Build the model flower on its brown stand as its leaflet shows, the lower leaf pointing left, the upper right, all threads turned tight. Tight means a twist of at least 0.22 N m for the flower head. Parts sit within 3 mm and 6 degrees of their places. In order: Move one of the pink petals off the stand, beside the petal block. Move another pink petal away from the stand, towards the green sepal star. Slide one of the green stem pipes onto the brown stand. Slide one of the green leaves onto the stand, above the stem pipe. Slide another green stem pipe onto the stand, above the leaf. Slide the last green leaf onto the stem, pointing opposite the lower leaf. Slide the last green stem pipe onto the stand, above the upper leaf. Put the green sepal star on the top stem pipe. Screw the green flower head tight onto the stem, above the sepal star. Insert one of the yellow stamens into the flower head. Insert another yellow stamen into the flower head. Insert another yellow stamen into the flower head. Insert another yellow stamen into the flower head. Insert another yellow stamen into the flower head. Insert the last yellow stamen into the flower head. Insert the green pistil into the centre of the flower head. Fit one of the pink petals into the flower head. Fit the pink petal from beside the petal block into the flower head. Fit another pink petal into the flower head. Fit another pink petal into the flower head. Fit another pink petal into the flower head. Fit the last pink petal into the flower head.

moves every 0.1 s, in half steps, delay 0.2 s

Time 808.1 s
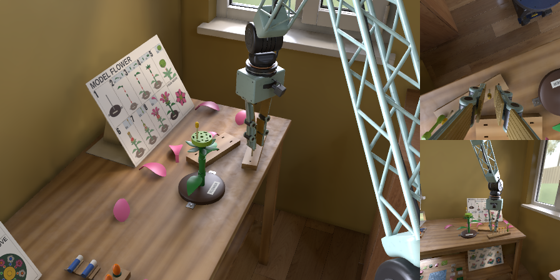C534 R538715565500600500420500440020e560545487

hold
R500500500
hold
hold
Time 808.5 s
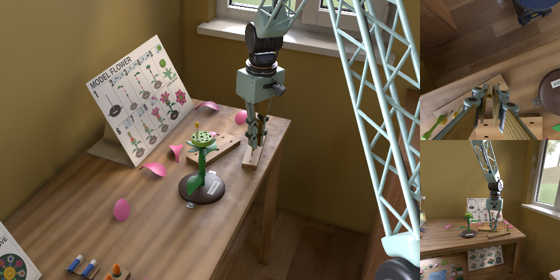C534 R538715565500600500420500440008e560545487

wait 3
R500486500
R500470500
R500448500
R500436500
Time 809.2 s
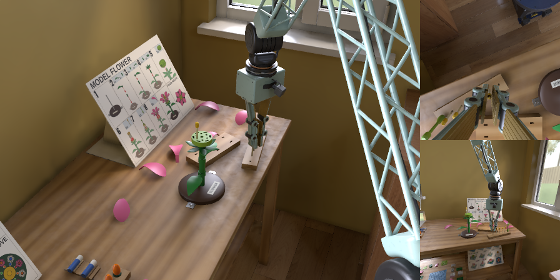C534 R538714565500600500420500440008e561544485

R500410500
R498390500
R489378492498492500500
R478380479498482500500
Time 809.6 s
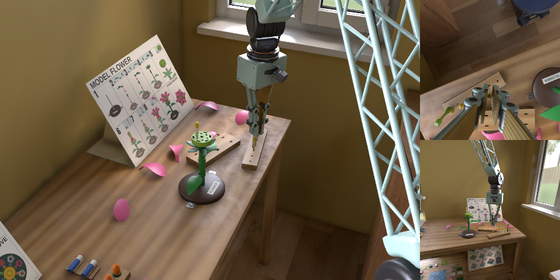C534 R538698565500600501420500440008e563535477

R457396459498468498500
R439416439498454498500
R421444423496440497500
R412458417496432499500
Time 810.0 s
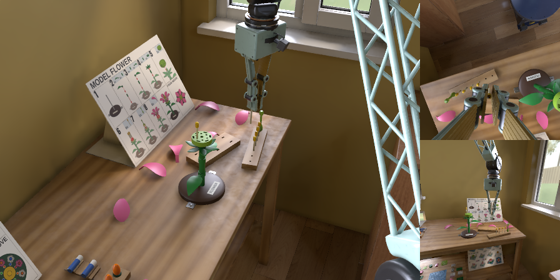C534 R533675559500600501431501428008e562525462

R409470415496430501500
R410474411496430501500
R411476413496432501500
R418486421494438501500
